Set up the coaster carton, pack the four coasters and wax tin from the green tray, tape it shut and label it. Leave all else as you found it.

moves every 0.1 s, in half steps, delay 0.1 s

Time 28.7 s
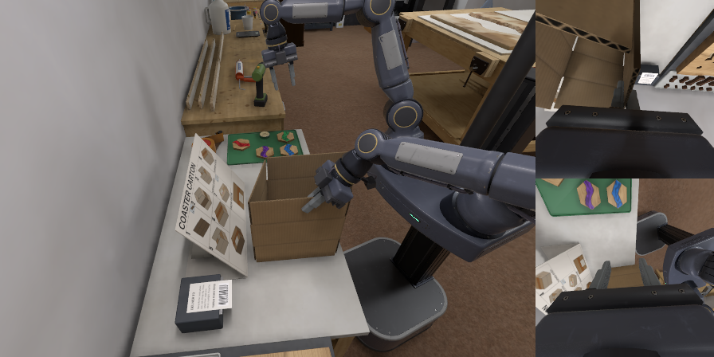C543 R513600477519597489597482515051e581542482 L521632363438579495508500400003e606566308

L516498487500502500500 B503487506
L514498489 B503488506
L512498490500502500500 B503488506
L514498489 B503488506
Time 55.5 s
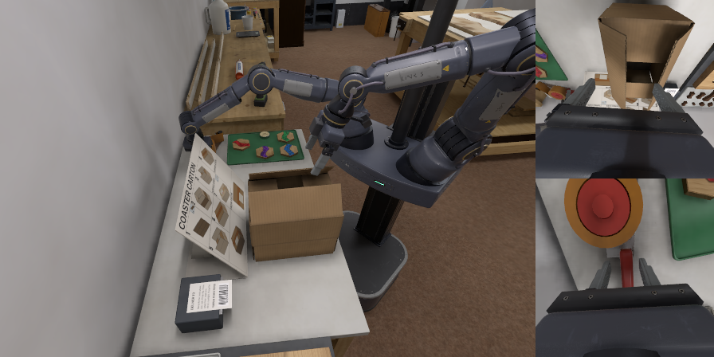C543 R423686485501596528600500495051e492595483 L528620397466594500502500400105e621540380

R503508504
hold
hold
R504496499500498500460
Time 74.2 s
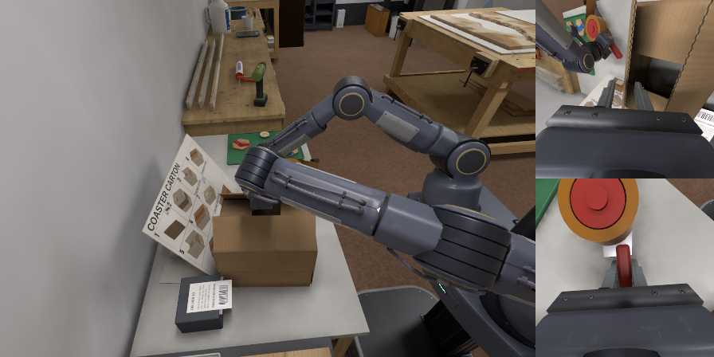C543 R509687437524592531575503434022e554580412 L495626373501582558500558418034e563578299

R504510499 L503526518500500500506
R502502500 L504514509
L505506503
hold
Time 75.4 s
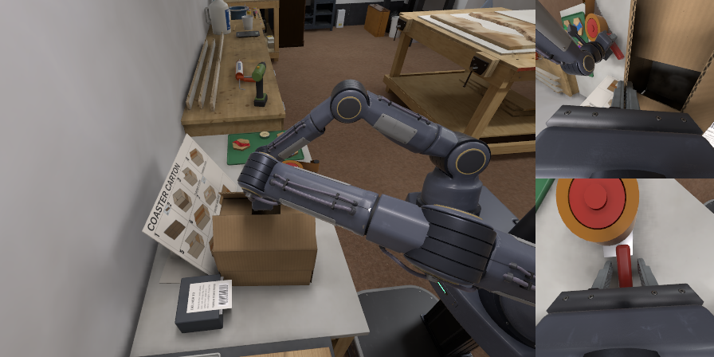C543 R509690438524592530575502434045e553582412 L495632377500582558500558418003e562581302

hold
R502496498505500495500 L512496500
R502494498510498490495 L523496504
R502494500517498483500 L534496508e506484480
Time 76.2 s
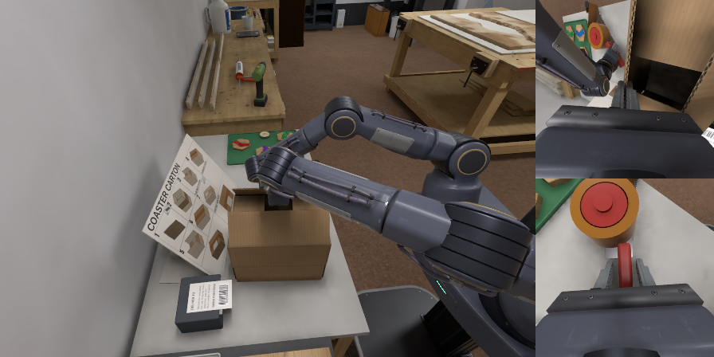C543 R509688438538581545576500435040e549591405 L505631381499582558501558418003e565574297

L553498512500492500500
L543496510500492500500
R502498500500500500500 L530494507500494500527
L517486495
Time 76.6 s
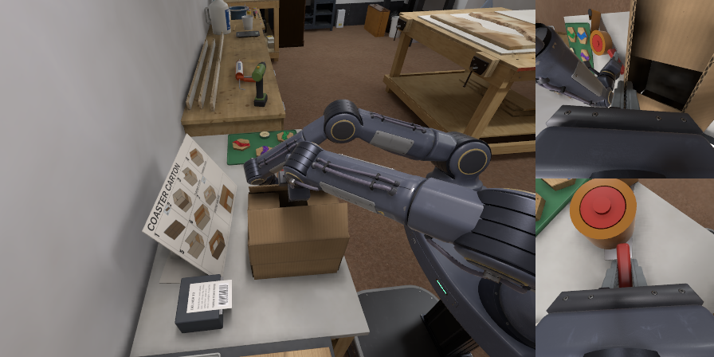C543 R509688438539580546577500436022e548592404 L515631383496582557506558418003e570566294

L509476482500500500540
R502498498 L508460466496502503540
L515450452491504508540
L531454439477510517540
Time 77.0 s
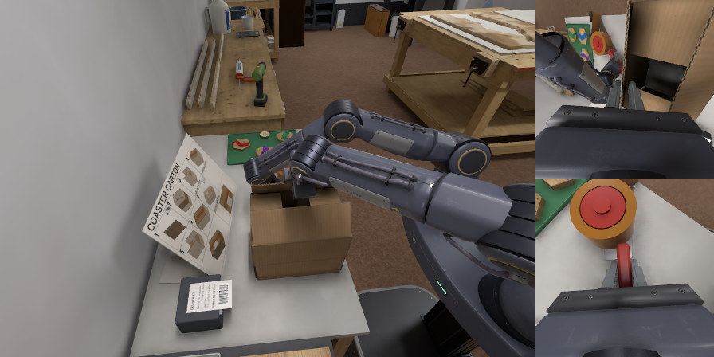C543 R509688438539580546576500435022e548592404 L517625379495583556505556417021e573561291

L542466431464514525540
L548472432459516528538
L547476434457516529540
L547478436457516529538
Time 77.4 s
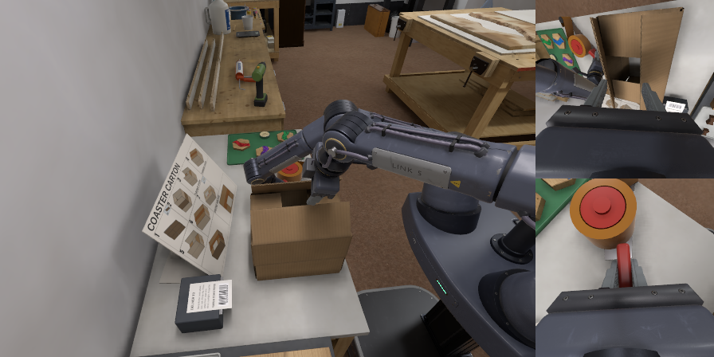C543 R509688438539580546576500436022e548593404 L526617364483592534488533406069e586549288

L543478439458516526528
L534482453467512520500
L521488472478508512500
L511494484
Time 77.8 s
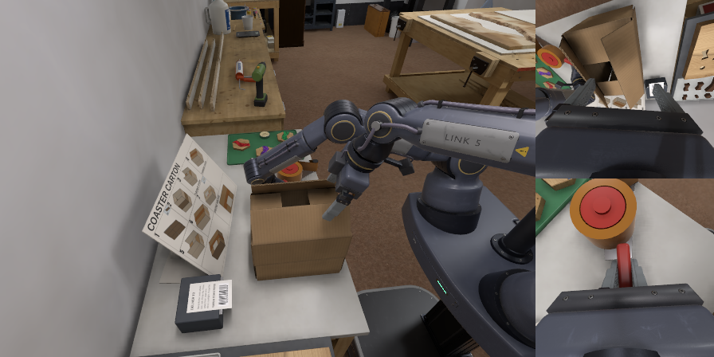C543 R509688438539580546577500436022e548593404 L533613353468594512475504403105e600540287

L505498495496502503500
hold
hold
R502482500
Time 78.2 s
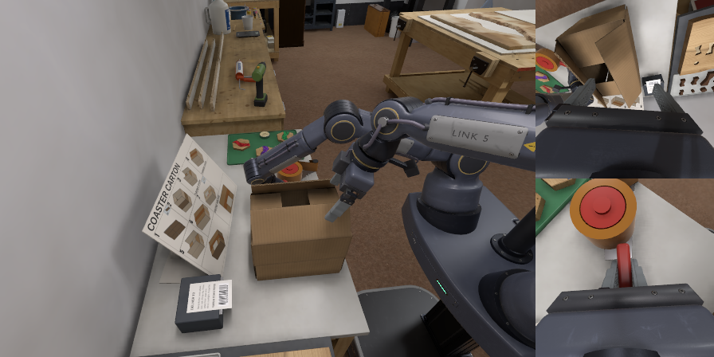C543 R509688438539580546576500436022e548593404 L534613352467594509473500404105e602539287

R502464500
R502434502
R503408504504500497500
R500392512
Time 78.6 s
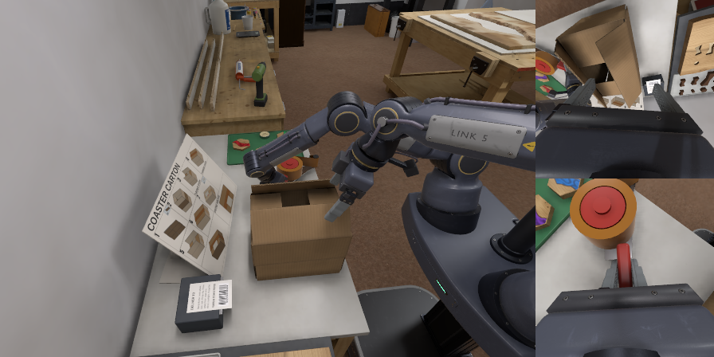C543 R509679438538580545577500436022e550587404 L534613352467594509473500404105e601539288

R499384518
R501380526
R500380531
R500378533
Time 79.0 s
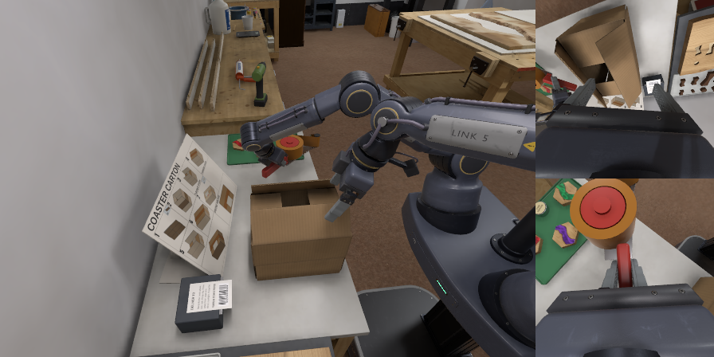C543 R509654443539580545577499436022e555575406 L534613352467594509473500404105e601539288

R500380531
R499380529
R499386527
R500412522
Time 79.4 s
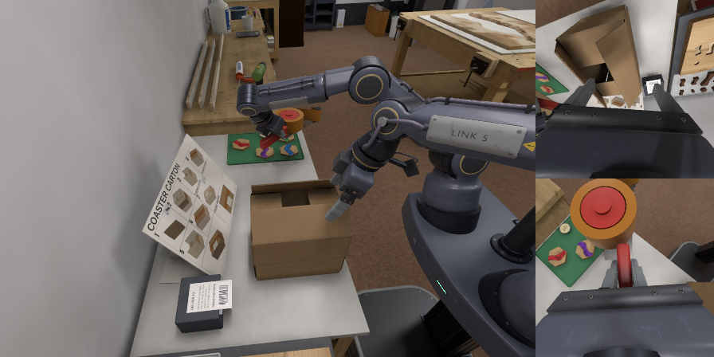C543 R508629450539580546576499436022e561567408 L534613352467594509473500404105e601539288

R503442514
R503472506
hold
hold
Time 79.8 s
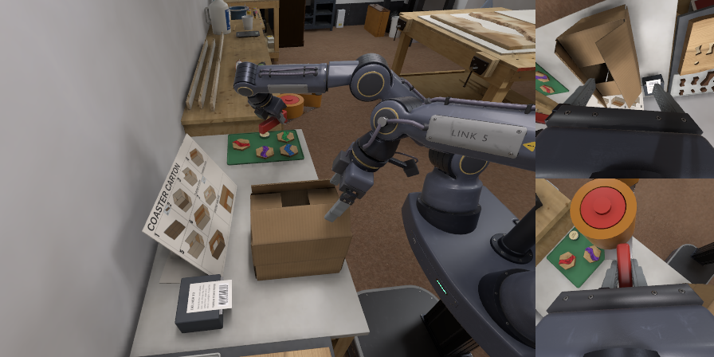C543 R508619453539580545577499436022e562566409 L534613352467594509473500404105e601539288

R504496499504500499500
hold
B501501499
B505504489
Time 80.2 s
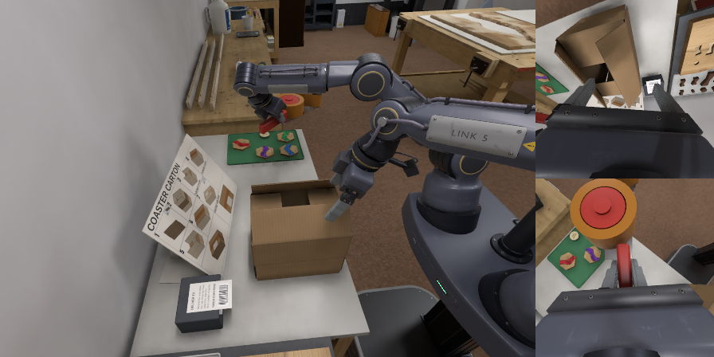C543 R508619453539580546576500436022e562566409 L534613352467594509473500404105e601539288

B513510471
B520515456
R499496496 B524518447
B524517449
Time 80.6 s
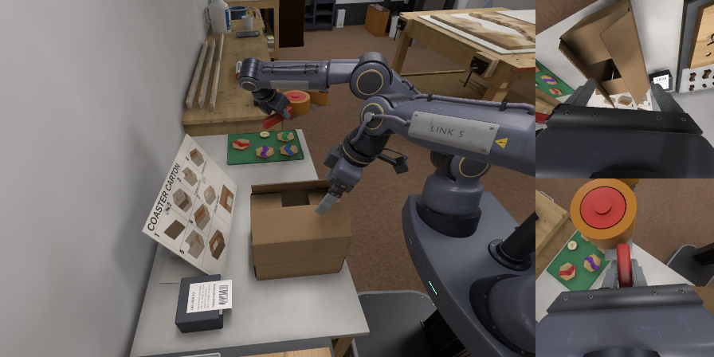C543 R513619461543580542570500428022e562566412 L529613358468594512464500407105e592539287

B519513460
R506494501504500499500 B510508477
hold
hold
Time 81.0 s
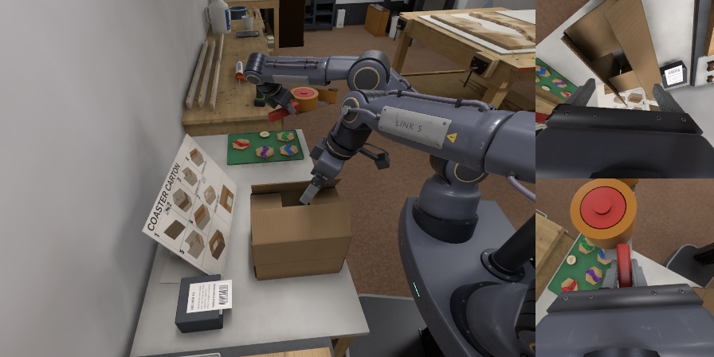C543 R519619468547580538562500422022e564565415 L525613365469594515455500411105e579539288

hold
hold
hold
hold
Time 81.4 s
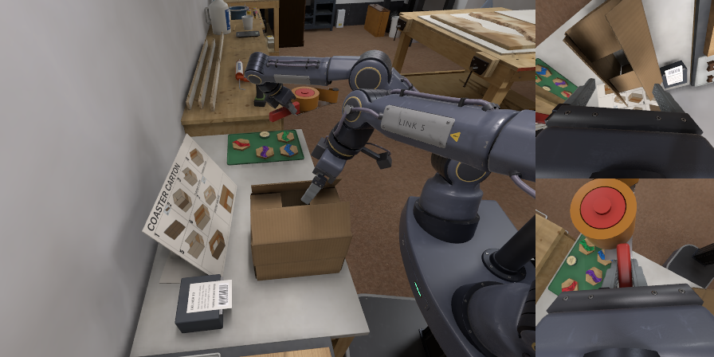C543 R519619468547580538562500422022e564566415 L525613365469594515455500411105e579539288

hold
R496490478494494503500 L512508508500492502500
R485482454485488509500 L522522520503484506505
R473470424474480515500 L533538533503478507500
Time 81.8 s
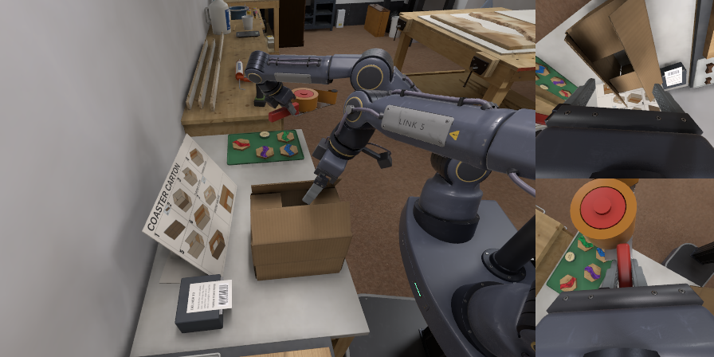C543 R518618465544582536565499424022e565564415 L527615366468593515459500409105e579539289

R465462399463474521500 L537554536503474507500
R458458386458470526500 L527564525503480506500
R458456384456470527500 L514566510501492504490
R457454378454468527500 L506564499500498502500
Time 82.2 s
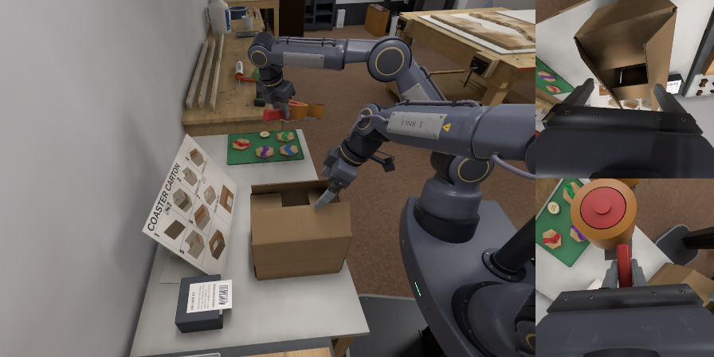C543 R509611444522596516580492440022e571556413 L533627373461592511473500404110e580539299

R457452380456468527500 L503556495500500500470
R459450378456468527500 L503552493
R459450378456468527500 L503548493502500500465
R459452380456470527500 L503540495
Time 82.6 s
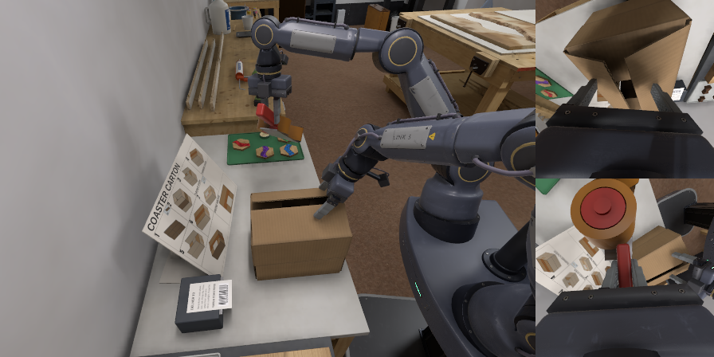C543 R500601418502599485593493464022e576553414 L533638373460591511474500404091e579541304

R459448378454468527500 L503532495500500498486
R461446379454468527500 L501524494498500498500
R461446381455470529500 L501520494
R463448381455470529500
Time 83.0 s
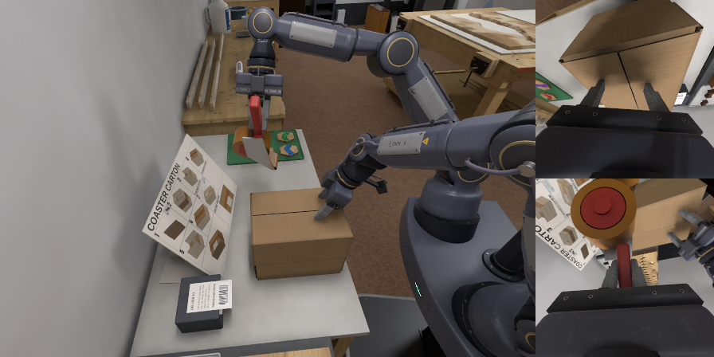C543 R491590392490586450599505489022e574555414 L533643373461591511473500404070e578543307

R466452384456470527500
R470482396460472524500
R479516419467480518500
R491548453479488510500
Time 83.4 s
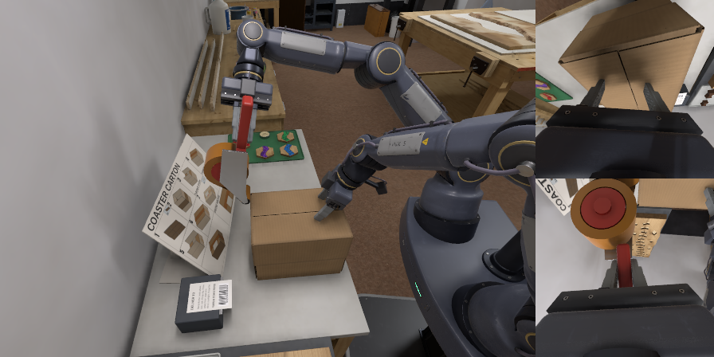C543 R483585368490564424597522506022e567561413 L533644373461591511473500404070e578543307

R500570480
R503576495
R506574499500500500500
R506556499
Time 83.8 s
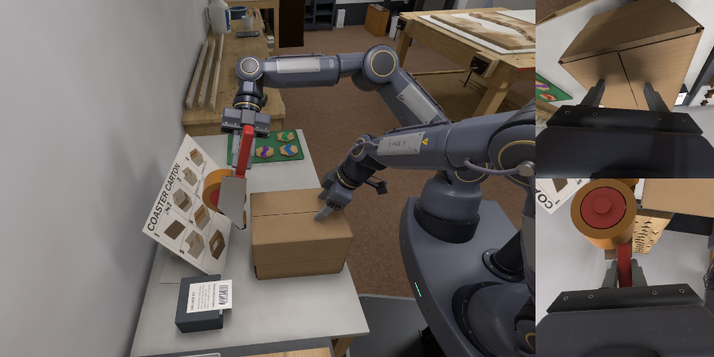C543 R483600364491559420596525508022e566564417 L533644373461591511473500404070e578543307

R504536499
R502514500
R502502500
hold
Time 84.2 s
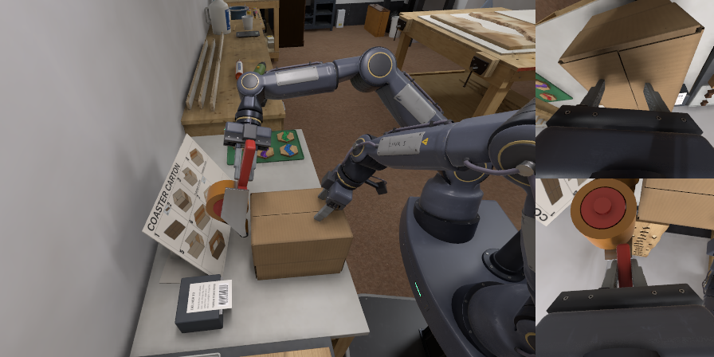C543 R483607364492559420596525508022e566565419 L533644373461591511473500404070e578543307

hold
R508496500498502498500
R517496503497504496500
R519496503499502494500
R518496501499500492500
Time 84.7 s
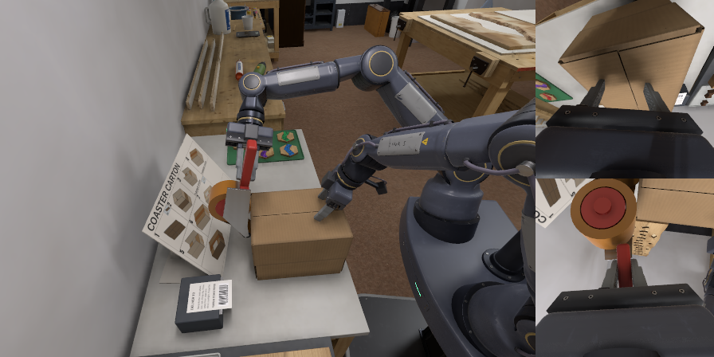C543 R485607365491559419597523507022e568564420 L533644373461591511473500404070e578543307

hold
R512498498
hold
hold
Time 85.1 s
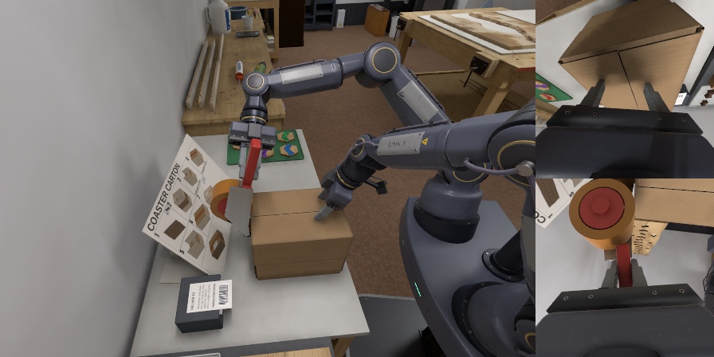C543 R486607365491558419597523506023e569563421 L533644373461591511473500404070e578543307

R510492498
R510486498
R508476499
R508468499
R509464496
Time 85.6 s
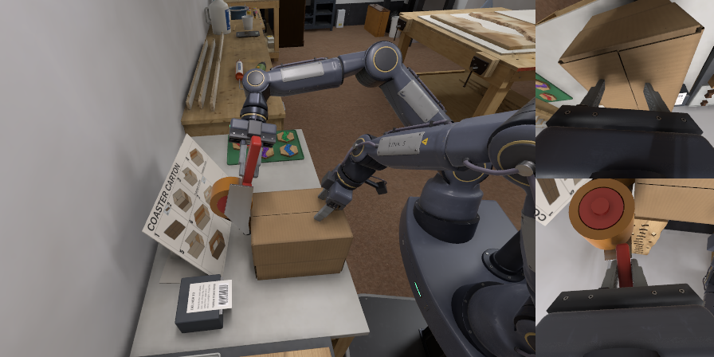C543 R486605365491558419597523506023e569563421 L533644373461591511473500404070e578543307

R509464496
R512466498501498496500
R516468499500498498500
R522472498498500500500
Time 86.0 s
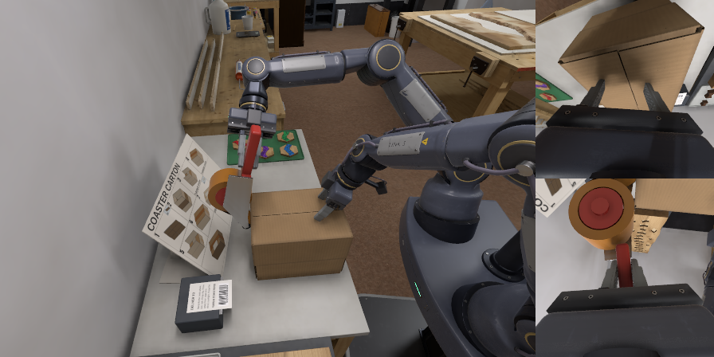C543 R487598365491559419597523506023e570561420 L533644373461591511473500404070e578543307

R526482499499500504500
R531492500499498506500
R535498500499498506500
R537502501501500504500
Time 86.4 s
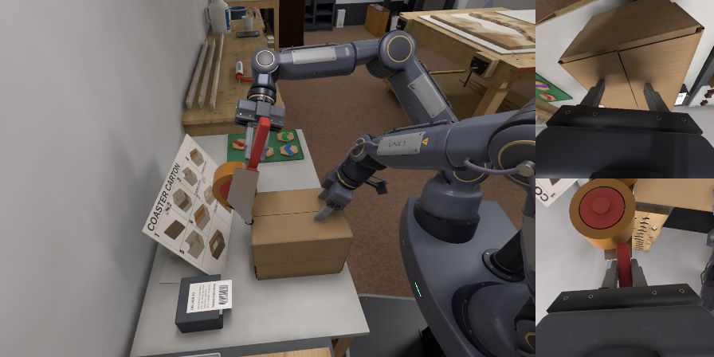C543 R491594365488557419596529506022e576557422 L533644373460591511473500404070e578543307

R539504501500500502500
R545510502501498504500
R551514501500500510500
R553516502500500512500
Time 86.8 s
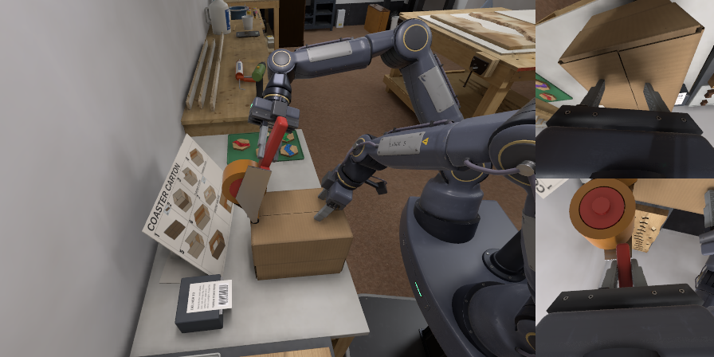C543 R499594366484556418593536506022e586552425 L533644373460591511473500404070e578543308

R553518502500500512500
R541516502501500506500
R529512501500500500500
R516510499502498498500
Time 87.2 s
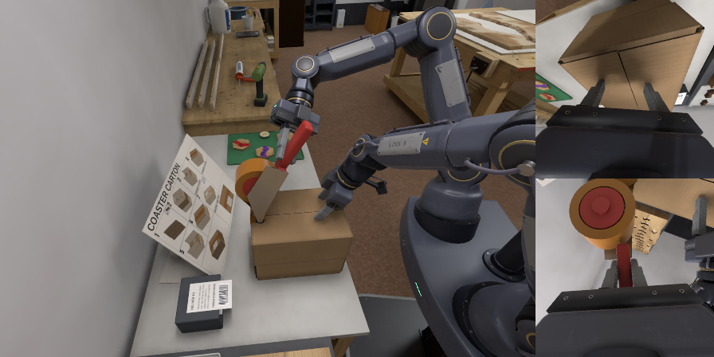C543 R509596366476552418587548505022e598547427 L533644373460591511473500404070e577543308

hold
hold
hold
L501498494
L500486492500502500500
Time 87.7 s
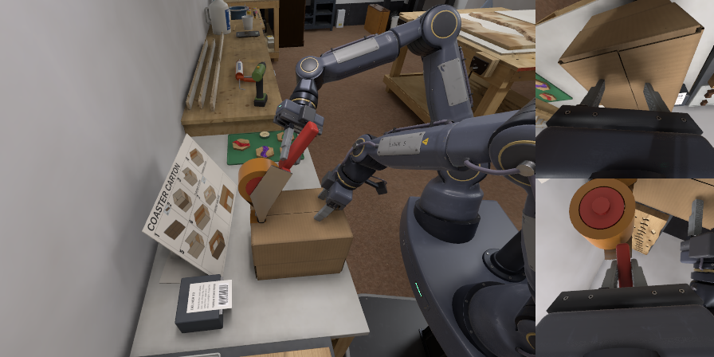C543 R510596366475552418586550506022e600546428 L533644373460591511473500404070e577543308

L497470484505520503500
L493464475508540509495
R504508497 L489474465510556512500
L489488461512566512500
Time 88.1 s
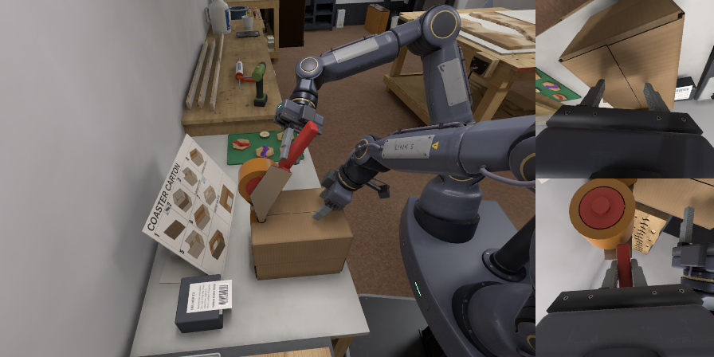C543 R510596367475552418586550506022e600546428 L532639370460590520459502409070e578540299

L488496459512568512505
R502508498 L491498463512562510490
L493502463510560512500
L493510463510560512500
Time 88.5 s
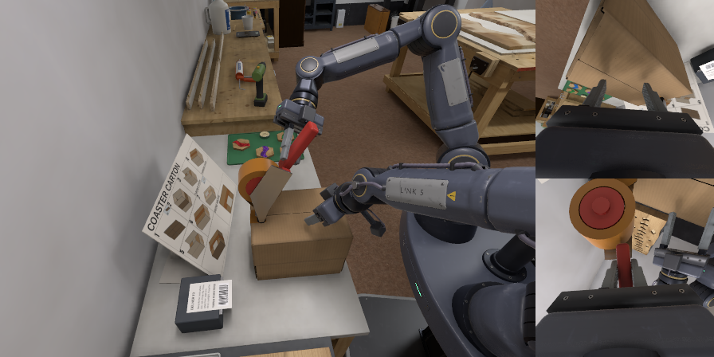C543 R510596366475552418586550506022e600546428 L530637362469584545421503439065e573542277

L495520472510544508500e460550426
L497530484505522505500
R504510501 L503530495
L502524498
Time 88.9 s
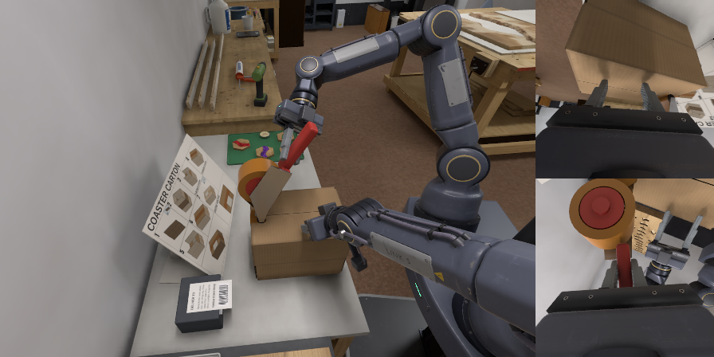C543 R510596366475552418586550506022e600546427 L528641356480579559405500467060e565551262

L502514498
R502510498500500492500
L501514496
hold
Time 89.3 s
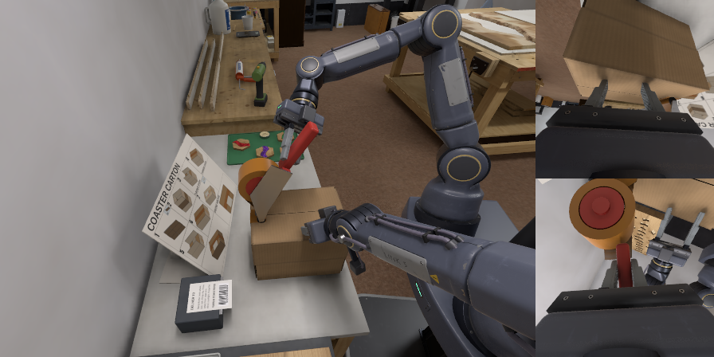C543 R510596366475552418586550505022e600546428 L528643356480578559405500468060e564552263

hold
L499514496
L497514496 B499500500
L495514497 B498500500
L493514495 B496499500
L489514496 B495499500
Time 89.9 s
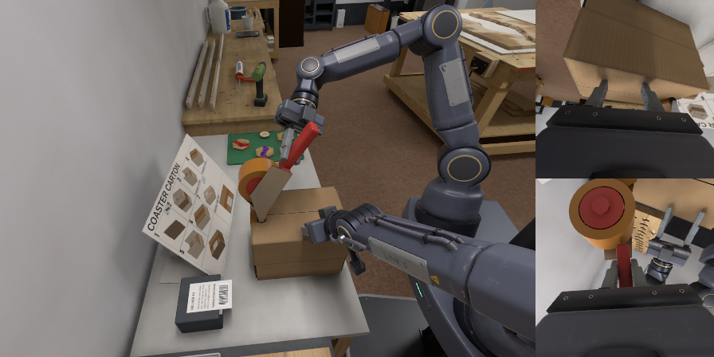C543 R511596366475552418586550505023e600546428 L528643356480578559405500468060e565552262

L487514496 B494499500
L487514494 B493499500
L483514495 B492499500
L483514495 B491498500
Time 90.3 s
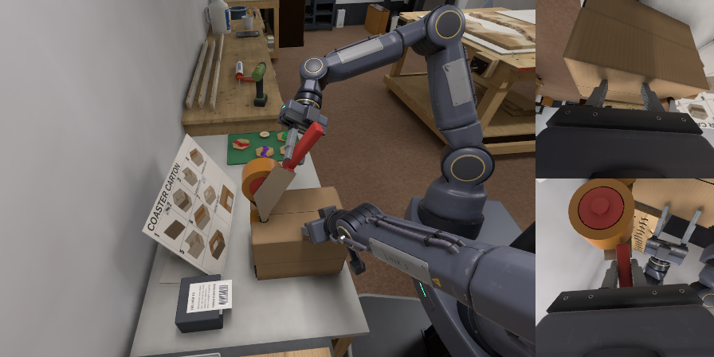C543 R513596367475551418586550505023e603546428 L528643356480578559405500468060e566554262

L480514494 B490498500
L478514494 B490498500
L477514494 B489498500
L475514495 B488498500
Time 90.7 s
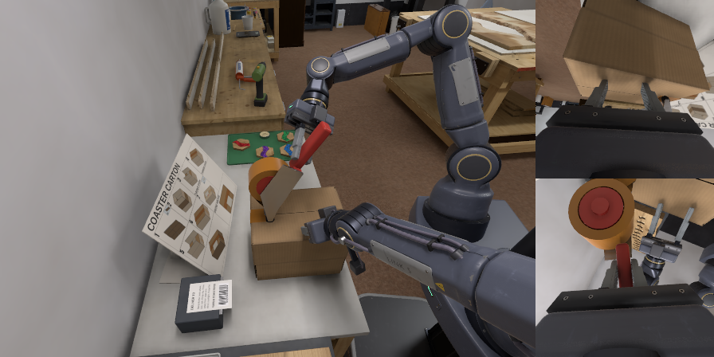C543 R517596367475551418586550505023e607546428 L528643356480578559405500468060e568556261

L473514495 B486498500
L470514493 B485498500
L470514493 B485498500
L470514493 B485498500
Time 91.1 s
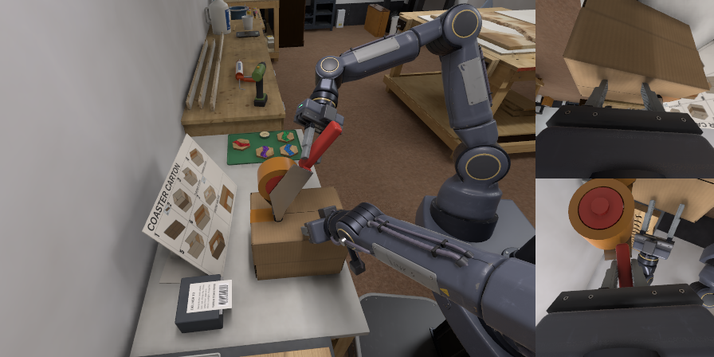C543 R523596367475551418586550505023e613546429 L528643356480578559405500468060e571559261

L468516494 B485497500
L468516494 B485497500
L466516494 B484497500
L466516492 B483497499
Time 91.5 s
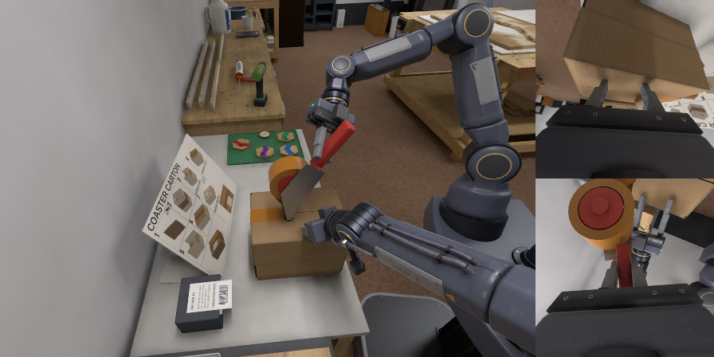C543 R530596368475551418586550505023e619546429 L528643356480578559405500468060e575563260

L466516492 B483498500
L466516494 B484498500
L466516492 B484497500
L466516492 B483497500
